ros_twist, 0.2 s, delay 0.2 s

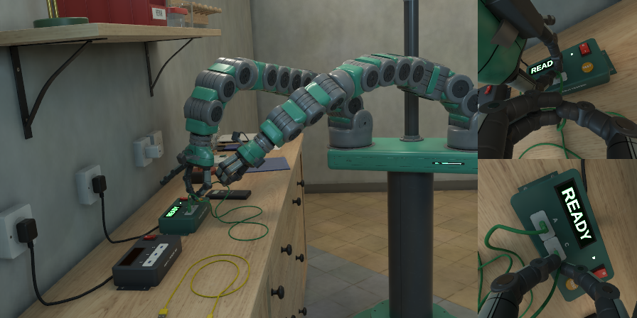R 810 -474 877, 6 -20 -98, -13 -97 19, 43, tips 0 -4 143, 12 104 127, -12 8 146. L 773 -407 907, 39 -68 -62, -88 -8 -47, 0, tips 0 7 130, 12 -3 130, -12 -2 132. Camera 1986 240 1279, -88 -42 -22, -42 91 -8

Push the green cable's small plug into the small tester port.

right_twist: {linear: {x: 0.008, y: -0.001, z: -0.002}, angular: {x: 0.00, y: 0.00, z: 0.00}}
right_gripper: {position: 0.029}
right_thumb: {thumb_x: 0.000, thumb_y: 0.000, thumb_z: 0.000}
right_index: {index_x: 0.000, index_y: 0.000, index_z: 0.000}
right_middle: {middle_x: 0.000, middle_y: 0.000, middle_z: 0.000}
left_twist: {linear: {x: 0.000, y: 0.000, z: 0.000}, angular: {x: 0.00, y: 0.00, z: 0.00}}
left_gripper: {position: 0.000}
left_thumb: {thumb_x: 0.000, thumb_y: 0.000, thumb_z: 0.000}
left_index: {index_x: 0.000, index_y: 0.000, index_z: 0.000}
left_middle: {middle_x: 0.000, middle_y: 0.000, middle_z: 0.000}
